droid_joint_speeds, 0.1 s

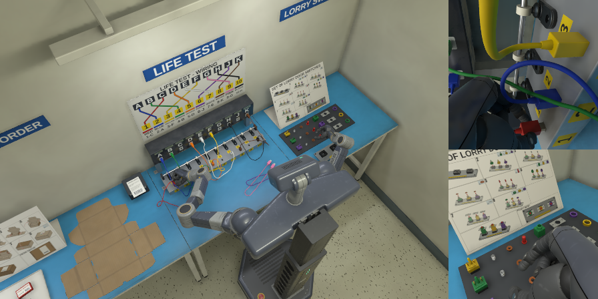R joints 79 23 -15 103 45 -87 15, 395 -511 175, 50 41 -76, 64 -77 0, 12, tips 15 28 124, 15 66 125, 7 43 74, -10 40 66, -21 39 60. L joints 34 70 -106 68 12 -73 47, 632 331 70, 4 74 -67, -100 1 -6, 4, tips 16 -34 124, 17 -60 125, 7 -45 63, -10 -43 56, -22 -42 51. Torso joints 600. Base. Camera -351 506 1855, 48 -25 -84, -53 -85 -5

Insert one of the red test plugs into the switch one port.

[0.00, 0.00, 0.00, 0.00, -0.01, 0.01, 0.00, 0.89, 0.000, 0.000, 0.000, 0.000, 0.000, 0.000, 0.000, 0.000, 0.000, 0.000, 0.000, 0.000, 0.000, 0.000, 0.000, -0.03, 0.05, -0.10, -0.02, 0.07, 0.02, 0.08, 1.00, 0.000, 0.000, 0.000, 0.000, 0.000, 0.000, 0.000, 0.000, 0.000, 0.000, 0.000, 0.000, 0.000, 0.000, 0.000, 0.002, 0.000, 0.000, 0.00]
